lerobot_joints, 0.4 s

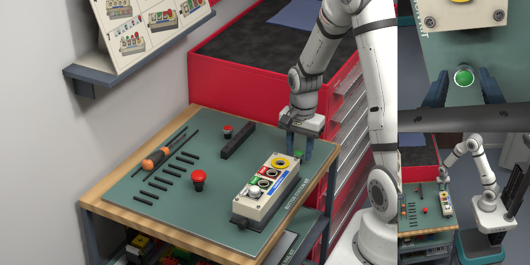R joints 39 26 125 0 28 50, 386 -266 847, 1 0 -100, 100 0 1, 42. Torso joints 462. Base. Camera -116 1024 1799, 45 -71 -54, -85 -52 -3
{"j1.pos": 39.3, "j2.pos": 25.6, "j3.pos": 125.4, "j4.pos": 0.4, "j5.pos": 28.5, "j6.pos": 50.1, "grip.pos": 38, "t1.pos": 461.6, "forward.pos": 0.0, "left.pos": 0.0, "turn_left.pos": 0.0}

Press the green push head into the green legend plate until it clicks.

{"j1.pos": 39.3, "j2.pos": 25.7, "j3.pos": 125.4, "j4.pos": 0.4, "j5.pos": 28.4, "j6.pos": 50.3, "grip.pos": 1, "t1.pos": 461.5, "forward.pos": 0.0, "left.pos": 0.0, "turn_left.pos": 0.0}
